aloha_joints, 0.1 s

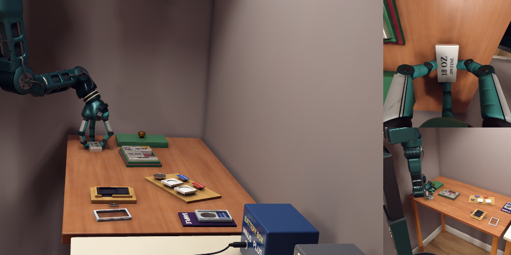R joints -70 3 92 -37 -80 -111, 258 303 877, 0 0 -100, -100 -5 0, 45, tips 0 -30 151, 25 15 151, -29 17 150. Torso joints 826. Base. Camera 1061 -1528 1393, -23 95 -21, 96 25 7
[-1.226, 0.057, 1.598, -0.646, -1.391, -1.934, 0.30, 0.000, -0.030, 0.151, 0.025, 0.015, 0.151, -0.029, 0.017, 0.150, 0.826, 0.000, 0.000, 0.000]

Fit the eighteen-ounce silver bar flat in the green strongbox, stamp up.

[-1.225, 0.054, 1.618, -0.642, -1.402, -1.944, 0.20, 0.000, 0.001, 0.137, -0.011, -0.009, 0.125, -0.003, 0.002, 0.137, 0.826, 0.000, 0.000, 0.000]
